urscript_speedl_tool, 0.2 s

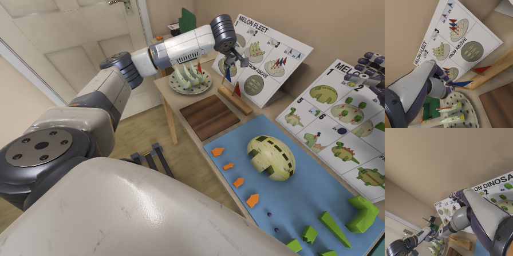R 409 210 323, -65 4 76, 76 -3 65, 96, tips 15 -12 123, 21 106 124, 4 106 125, -13 107 122, -28 104 102. L 155 376 581, -13 94 32, -80 9 -59, 0, tips 15 -37 124, 17 -52 126, 6 -44 72, -10 -40 64, -22 -40 58. Base. Camera 560, 0 83 56, 100 0 0

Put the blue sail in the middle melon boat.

speedl(in_tool([0.000, 0.000, 0.000, 0.00, 0.00, 0.00]), a=5) # right
rq_move(0) # right
set_thumb([0.000, 0.000, 0.000]) # right
set_index([0.000, 0.000, 0.000]) # right
set_middle([0.000, 0.000, 0.000]) # right
set_ring([0.000, 0.000, 0.000]) # right
set_little([0.000, 0.000, 0.000]) # right
speedl(in_tool([-0.206, 0.056, 0.057, 0.06, 0.04, 0.00]), a=5) # left
rq_move(255) # left
set_thumb([0.000, 0.000, 0.000]) # left
set_index([0.000, 0.000, 0.000]) # left
set_middle([0.000, 0.000, 0.000]) # left
set_ring([0.000, 0.000, 0.000]) # left
set_little([0.000, 0.000, 0.000]) # left
set_base([0.000, 0.000, 0.00])
